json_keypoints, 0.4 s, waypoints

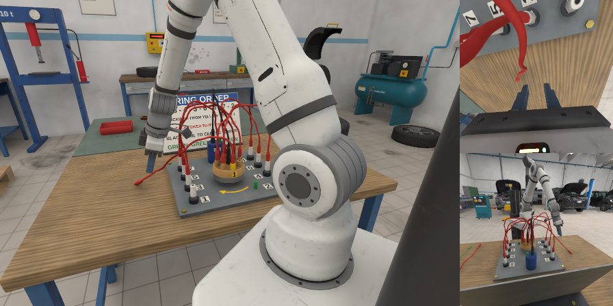R 585 -36 132, 32 10 -94, -74 65 -18, 32. Base. Camera -31 344 475, 56 -72 -40, -79 -61 0
{"arm": {"points": [547.1, -49.0, 244.6, 604.2, -53.2, 136.1, 566.0, -19.8, 127.0]}, "base": [0.0, 0.0, 0.000]}

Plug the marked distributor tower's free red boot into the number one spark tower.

{"arm": {"points": [618.5, -58.8, 209.9, 667.5, -72.0, 98.1, 647.2, -24.7, 95.6]}, "base": [-0.1, 0.0, -0.001]}
